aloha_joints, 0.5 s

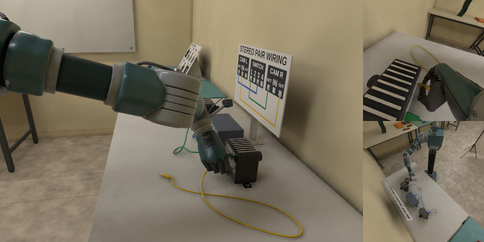R joints 69 34 -93 65 -128 100 -1, 600 -330 36, 34 -25 -91, -69 -72 -6, 0, tips 18 35 106, 19 55 109, 6 46 62, -11 43 55, -23 42 51. Torso joints 737. Base. Camera 9 -636 463, 71 59 -37, 64 -77 0
[1.198, 0.595, -1.617, 1.127, -2.231, 1.741, -0.023, 0.00, 0.018, 0.035, 0.106, 0.019, 0.055, 0.109, 0.006, 0.046, 0.062, -0.011, 0.043, 0.055, -0.023, 0.042, 0.051, 0.737, 0.000, 0.000, 0.000]

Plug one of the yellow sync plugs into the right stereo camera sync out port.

[1.200, 0.583, -1.625, 1.079, -2.259, 1.713, -0.022, 0.00, 0.023, 0.059, 0.090, 0.024, 0.034, 0.092, 0.006, 0.045, 0.062, -0.011, 0.044, 0.055, -0.022, 0.042, 0.051, 0.737, 0.000, 0.000, 0.000]
